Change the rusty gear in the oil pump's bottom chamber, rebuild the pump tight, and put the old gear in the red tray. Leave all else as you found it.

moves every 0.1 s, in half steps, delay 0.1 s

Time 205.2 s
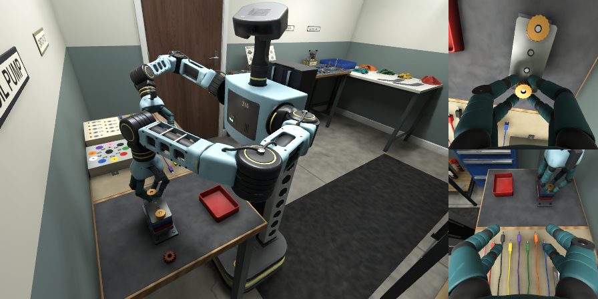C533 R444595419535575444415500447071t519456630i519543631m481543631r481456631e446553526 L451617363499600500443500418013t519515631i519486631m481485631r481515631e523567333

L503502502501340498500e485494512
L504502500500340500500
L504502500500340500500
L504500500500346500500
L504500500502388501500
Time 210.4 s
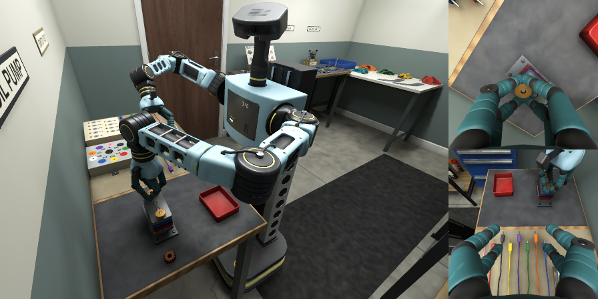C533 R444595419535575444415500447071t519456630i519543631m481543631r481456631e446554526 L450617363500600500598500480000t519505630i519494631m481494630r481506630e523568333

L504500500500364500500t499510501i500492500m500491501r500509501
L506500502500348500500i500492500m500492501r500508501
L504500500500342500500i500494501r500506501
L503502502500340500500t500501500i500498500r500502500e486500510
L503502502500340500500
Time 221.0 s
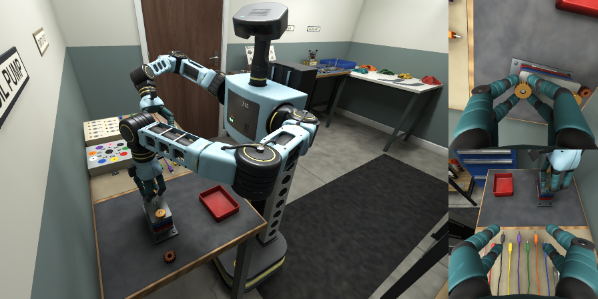C533 R444595419535575444415500447071t519456630i519543631m481543631r481456631e446554526 L451618363500600500571500429006t519510631i519488631m481489631r481511631e523566333

Lt500495500i500504500m500505500r500494500
L503500502500504500500t500495500i500504500m500501500r500494500
L503500502500516500500t500495500i500504501
L503502502500556500500i500505500m500499500
L503502502502602501500t500498499i500501499m500502499
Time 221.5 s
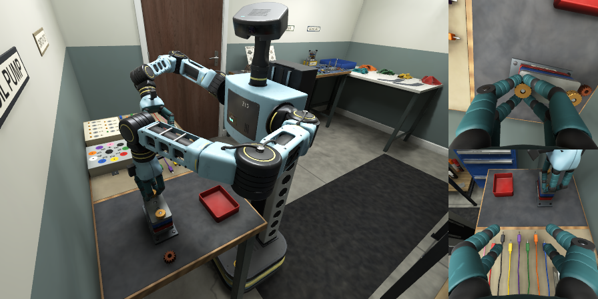C533 R444595419535575444415500447071t519456630i519543631m481543631r481456631e446554526 L451617363500600500559500419000t519506632i519491632m481490631r481508632e523566333

L503502502502636501500t500493496i500510495m500512495r500487494
L503502502500652500500t500487493i500518490m500520490r500478488
L503502502500658500500t499484491i500524486m500524487r500474484
L504500500499660502500
L504500500500662500500
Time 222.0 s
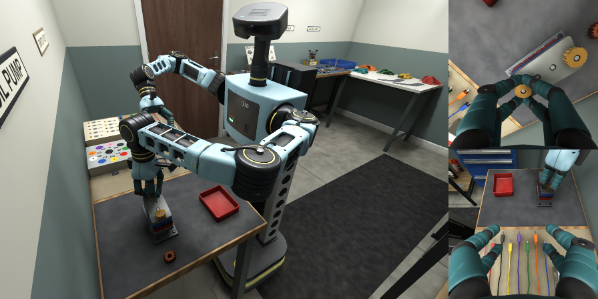C533 R444595419535575444415500447071t519456630i519543631m481543631r481456631e446554526 L450618363500600500460500408000t519503630i519493630m481494630r481505631e523567333

L504500500500662500500
L504500500500662500500
L504500500500662500500
L504500500499662502500
L504500500499662502500
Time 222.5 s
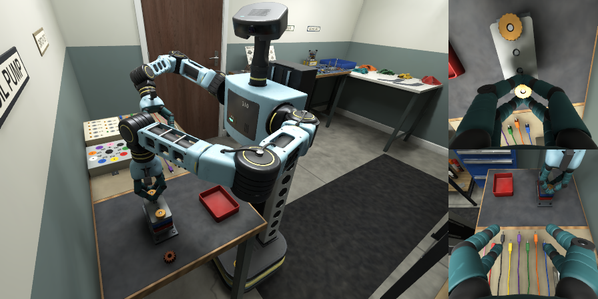C533 R444595419535575444415500447071t519456630i519543631m481543631r481456631e446554526 L450618363500600500401500484000t519503630i519493631m481494630r481505631e523568333

L504500500500660500500
L504500500500660500500e486498510
L504500500500662500500
L504500500502662501500
L504500500500662500500t499489494i500520489m500518490r500479488
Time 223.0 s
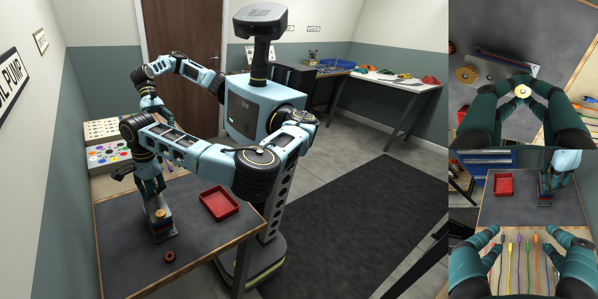C533 R444595419535575444415500447071t519456630i519543631m481543631r481456631e446554526 L450618363500600500442500581000t519503630i519493631m481494630r481505631e523567333

L504500500500662500500t499488494r500478488
L504502500500662500500t500489494i500520489m500518490r500480488
L503502502500662500500t500488493i500522487m500518489r500478486
L503502502502662501500
L503502502502662501500
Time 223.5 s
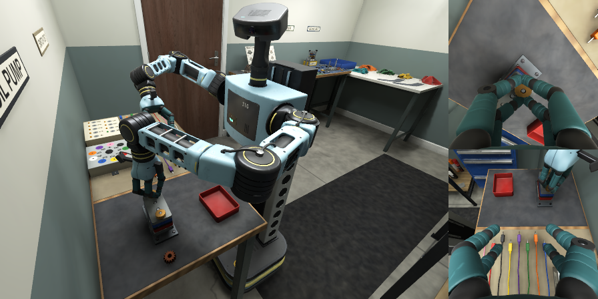C533 R444595419535575444415500447071t519456630i519543631m481543631r481456631e446554526 L451618363500600500547500588000t519501629i519494630m481497629r481504631e523568333

L504502500500662500500
L503502502500662500500
L503502502500662500500
L503502502500652500500t499491496i500520489m500514492r500479487
L504502500500612500500t499490495i500522487m500516491r500477486
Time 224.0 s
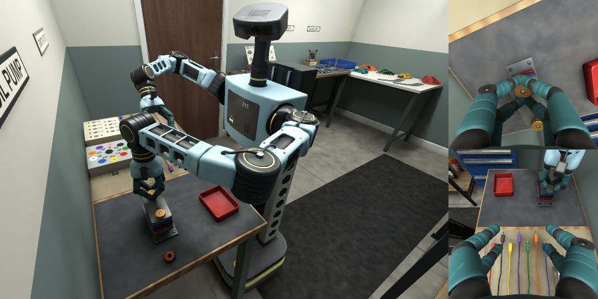C533 R444595419535575444415500447071t519456630i519543631m481543631r481456631e446554526 L451618363500600500600500498000t519500628i519493631m481499627r481505631e523569333

hold
hold
L504500500500508500500r500475485
L506500502t500494497m500511494
hold
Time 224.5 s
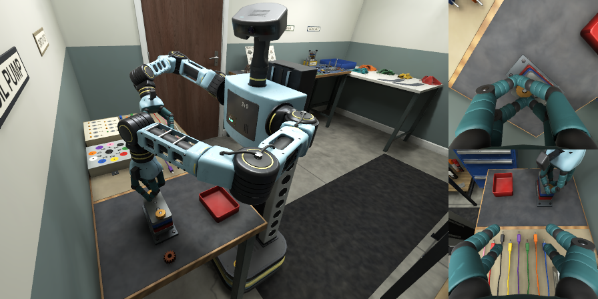C533 R444595419535575444415500447071t519456630i519543631m481543631r481456631e446554526 L450618363500600501595500470000t519496626i519491631m481502625r481506631e523569333

hold
Lt499499500i500518491m500505498r500481490
hold
Lt499499500r500482490
Lt500508502i500507495m500495502r500494495
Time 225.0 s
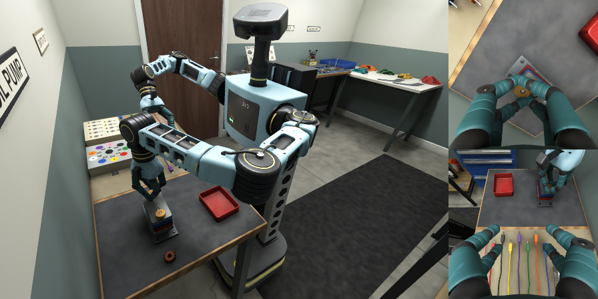C533 R444595419535575444415500447071t519456630i519543631m481543631r481456631e446554526 L451618363500600500596500470000t519498627i519491631m481501626r481506632e523569333

Lt500523504i500489499m500479505r500513499
Lt500530503i500479500m500470505r500523499
L503498502i500478502m500474504r500523501
L504486500500496500500t500514500i500485501m500482501r500517500
L506474499500486500500m500492500r500508500
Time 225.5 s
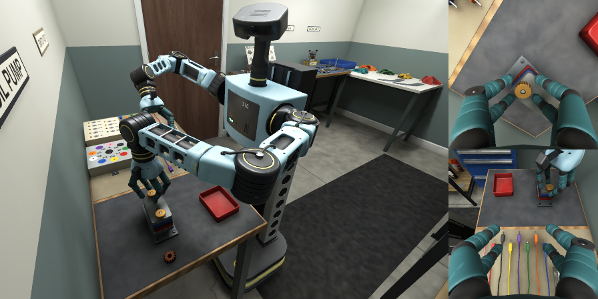C533 R444595419535575444415500447071t519456630i519543631m481543631r481456631e446554526 L451617363500600500596500471041t519529631i519472631m481471631r481529631e523569333

L506460494500466500500m500497500r500503500
L509456487500446500500
L515464469500430500500
L523478449500414500500e516488489
L534490424500394500500
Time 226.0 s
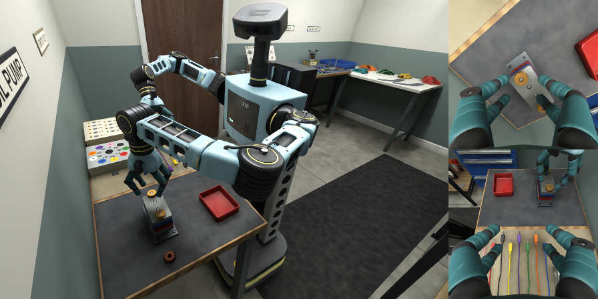C533 R444595419535575444415500447071t519456630i519543631m481543631r481456631e446554526 L452610359500600500600500507044t519530631i519470631m481470631r481530631e525566332

L544498405500374500500
L549500394499360502500
L551502388500356500500
L548502391500358500500
L545502400500368500500
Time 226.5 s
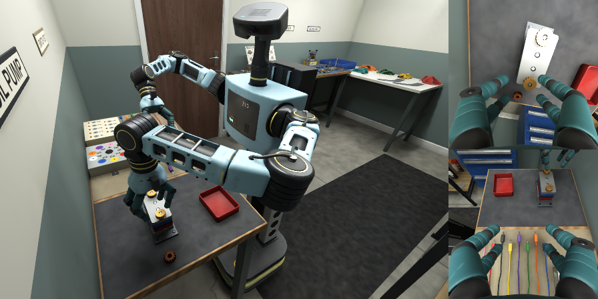C533 R444595419535575444415500447071t519456630i519543631m481543631r481456631e446554526 L460610338500600501555500583044t519530631i519470631m481470631r481530631e538565325

L539506416498386499500
L534512429498404499500
L528522442498416499500
L523534453500422500500
L519546467500424500500
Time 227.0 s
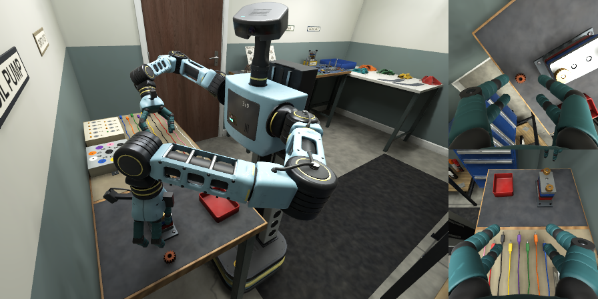C533 R444595419535575444415500447071t519456630i519543631m481543631r481456631e446554526 L467613323500600501484499599044t519530631i519470631m481470631r481530631e545567322

L514556478500422500500
L510564488500418500500e488518504
L508568495498420499500
L504558500497432501500
L503542502499450502500
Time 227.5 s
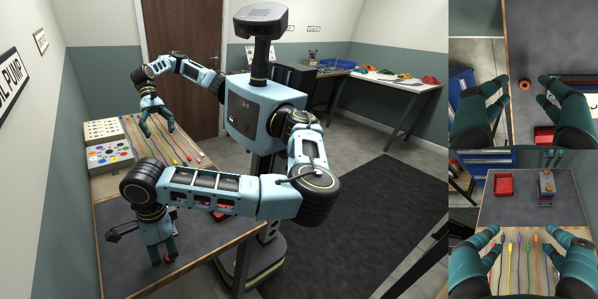C533 R444595419535575444415500447071t519456630i519543631m481543631r481456631e446554526 L468624321500600500440500580044t519530631i519470631m481470631r481530631e547570322

hold
L503512502
L503504502500496500500
hold
hold
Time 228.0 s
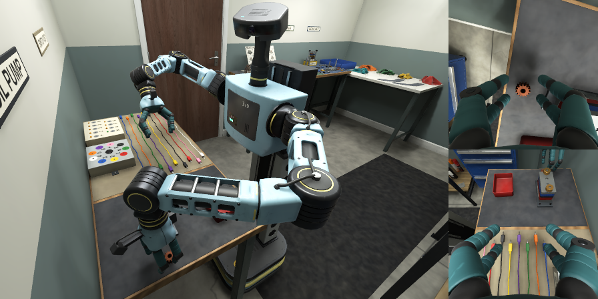C533 R444595419535575444415500447071t519456630i519543631m481543631r481456631e446554526 L468627321500600500430500572044t519530631i519470631m481470631r481530631e548571322

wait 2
L505518503500498500500
L506534502
L506542502
L504538500
L503526502
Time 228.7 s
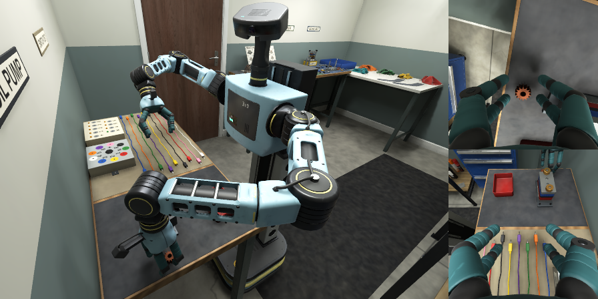C533 R444595419535575444415500447071t519456630i519543631m481543631r481456631e446554526 L468632321500600500430500571044t519530631i519470631m481470631r481530631e548573322

hold
hold
hold
hold
Lm500508500r500492500
Lm500512502r500487502
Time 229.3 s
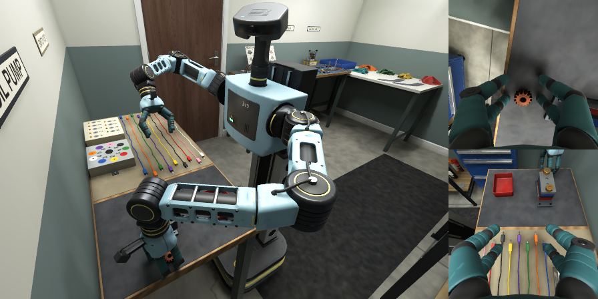C533 R444595419535575444415500447071t519456630i519543631m481543631r481456631e446554526 L468634321500600500430500571044t519530631i519470631m481470631r481530631e548574322

Lm500512502
Lm500513501r500487500
Lm500515499r500484498
Lm500517497r500482497
Lm500517496
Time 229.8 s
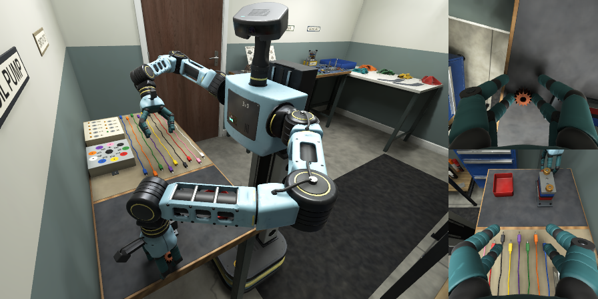C533 R444595419535575444415500447071t519456630i519543631m481543631r481456631e446554526 L468634321500600500430500571044t519530631i519470631m481479634r481520634e547574322

hold
hold
L503494502m500518495r500484495
L503482502
L503458502
L505438503499502502500
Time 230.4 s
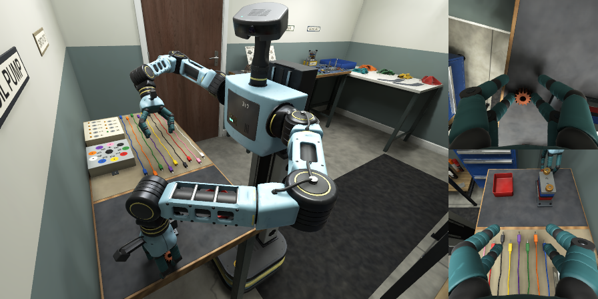C533 R444595419535575444415500447071t519456630i519543631m481543631r481456631e446554526 L468631321500600500430500571044t519530631i519470631m481479635r481520635e548573322

L509430508499504502500
L514434516
L520450527500504500500
L529466540501506498500
L539482558501506498500
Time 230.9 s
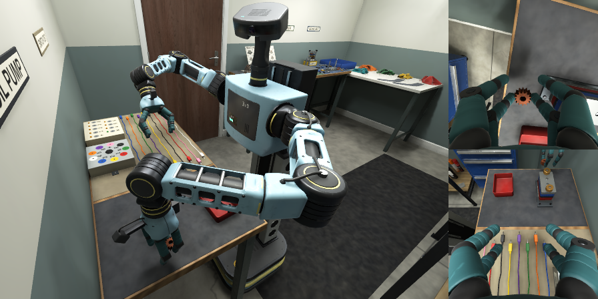C533 R444595419535575444415500447071t519456630i519543631m481543631r481456631e446554526 L471619325499600500432500573044t519530631i519470631m481479635r481520635e550569321

L552492574501506498500
L567500595500508500500
L578504612500510500500
L585504623501510498500
L588504630501510498500e514498500
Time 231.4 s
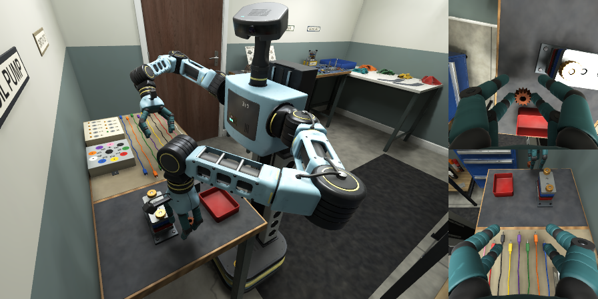C533 R444595419535575444415500447071t519456630i519543631m481543631r481456631e446554526 L484619345499600499436500577044t519530631i519470631m481479635r481520635e558570320

L588504630501510498500
L586506626501510498500
L578510612501508498500
L567514592504508498500
L546518565
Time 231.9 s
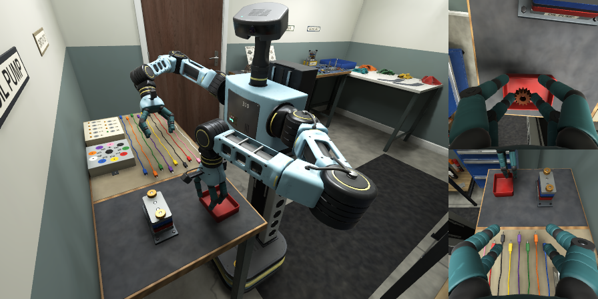C533 R444595419535575444415500447071t519456630i519543631m481543631r481456631e446554526 L498620366499600499441501581044t519530631i519470631m481479635r481520635e561569320

L531520541504504498500
L517516522
L508510510
hold
hold
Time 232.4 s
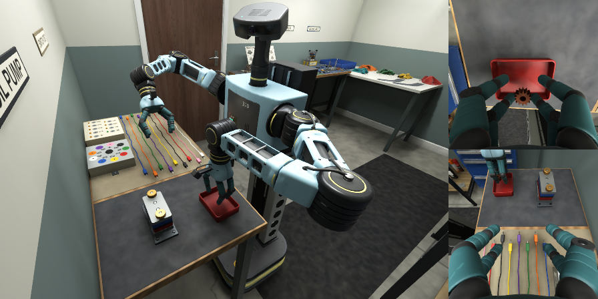C533 R444595419535575444415500447071t519456630i519543631m481543631r481456631e446554526 L502623371500600500442500582044t519530631i519470631m481479635r481520635e560570320

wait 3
L503518502
L505534503
L505546503
L506548502
L506542502
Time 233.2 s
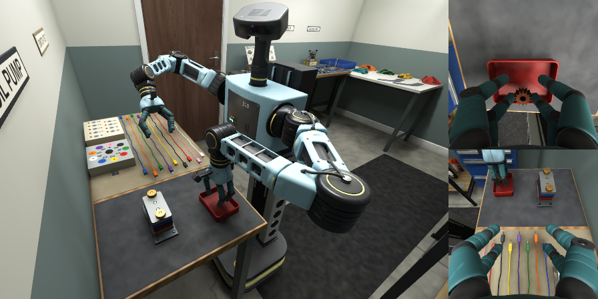C533 R444595419535575444415500447071t519456630i519543631m481543631r481456631e446554526 L502627371500600500442500582044t519530631i519470631m481479635r481520635e560573320

L506532502499500502500
L505520503
hold
hold
hold
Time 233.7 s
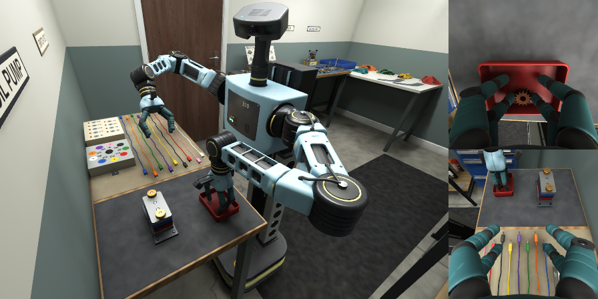C533 R444595419535575444415500447071t519456630i519543631m481543631r481456631e446554526 L502632371500600500442500582044t519530631i519470631m481479635r481520635e561574320

Lm500514497r500488497
Lm500505499r500496499
Lt500501500i500499500m500499500r500501500
L502500501t500504500i500496500m500497499r500503499
L502492501t500506500i500494500m500495499r500505499
L502480501i500495500m500486496r500514496
L502454501t500499500i500501500m500489497r500512497e489476498
L502426501t500496500i500503500m500493497r500507497
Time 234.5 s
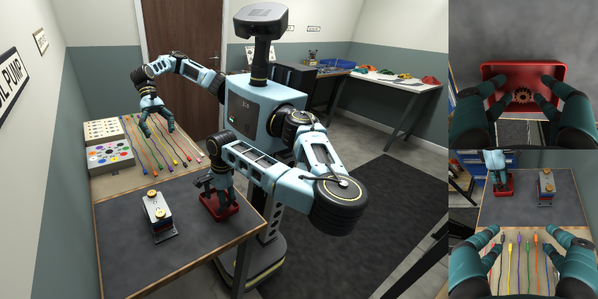C533 R444595419535575444415500447071t519456630i519543631m481543631r481456631e446554526 L502628371500600500442500582052t519535631i519466631m481467632r481533632e561573320

L502392501m500500499r500501499
L503368499m500502499
L502360501r500498500
L503368502
L503394502
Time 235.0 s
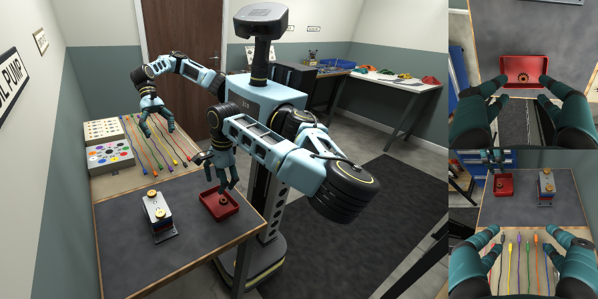C533 R444595419535575444415500447071t519456630i519543631m481543631r481456631e446554526 L502603371499600500442500581047t519531631i519468631m481468631r481532631e560563320

L503426502
L502458501
L502480501
hold
hold
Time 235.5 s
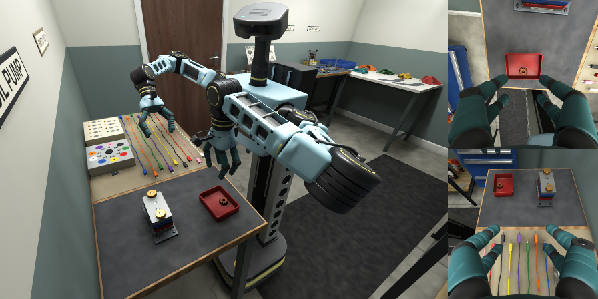C533 R444595419535575444415500447071t519456630i519543631m481543631r481456631e446554526 L502596370500600500442500582047t519531631i519468631m481469631r481531631e558560321

hold
L503500502
hold
hold
hold
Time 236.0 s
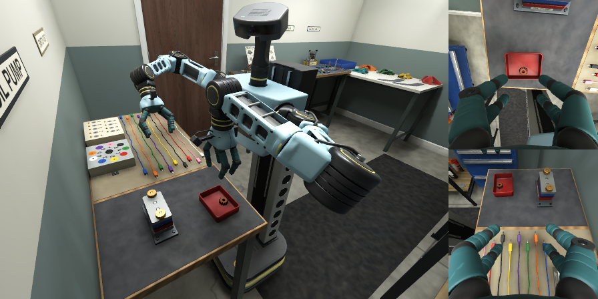C533 R444595419535575444415500447071t519456630i519543631m481543631r481456631e446554526 L502596370500600500442500582047t519531631i519468631m481469631r481531631e558560321

hold
hold
hold
hold
hold
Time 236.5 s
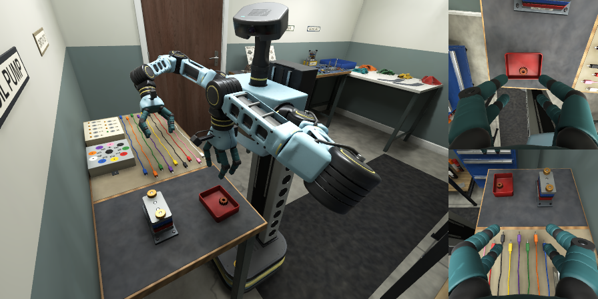C533 R444595419535575444415500447071t519456630i519543631m481543631r481456631e446554526 L502596370500600500442500582047t519531631i519468631m481469631r481531631e558560321

done
